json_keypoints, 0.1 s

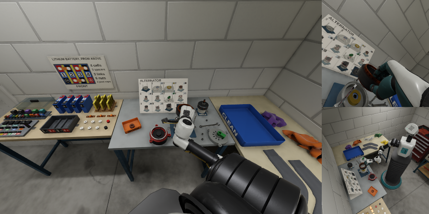R 385 -486 205, 33 -43 -84, 50 -67 54, 13, tips 15 33 123, 21 61 126, 4 61 126, -11 71 121, -28 57 109. Base. Head -37 41. Camera 58 -58 733, 60 -45 -66, -60 -80 0
{"arm": {"points": [345.5, -434.0, 306.0, 376.7, -474.9, 196.3, 393.4, -497.0, 214.3], "thumb": [14.7, 32.7, 123.3], "index": [21.4, 60.9, 125.6], "middle": [4.1, 60.7, 125.8], "ring": [-11.5, 71.0, 121.2], "little": [-28.0, 57.4, 109.4]}, "base": [0.0, 0.0, 0.000], "head": [-0.647, 0.722]}

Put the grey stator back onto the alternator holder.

{"arm": {"points": [344.3, -431.1, 278.7, 379.9, -478.2, 173.7, 389.9, -491.4, 184.9], "thumb": [18.7, 77.1, 98.1], "index": [19.3, 31.5, 110.6], "middle": [5.0, 43.2, 116.2], "ring": [-11.5, 64.7, 119.7], "little": [-27.9, 57.3, 109.4]}}
